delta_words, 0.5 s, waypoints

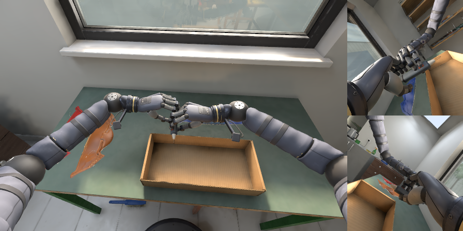R 8 468 336, -71 70 -2, -70 -71 -3, 15, tips 17 34 126, 23 66 124, 4 62 121, -10 40 66, -21 39 59. L -4 469 387, 71 71 0, -71 71 -1, 41, tips 15 -19 124, 20 -74 126, 4 -75 125, -13 -75 122, -27 -77 110. Base. Head 0 50. Camera 1421, 0 77 64, 100 0 0

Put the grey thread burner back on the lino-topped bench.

R left 1 tipaway 0 close 14t502532487i498486495m500487494r500501501l500500501 L near 1 tipaway 0 close 36t500485501i500516500m500517500r500514500l500513499 B500500500
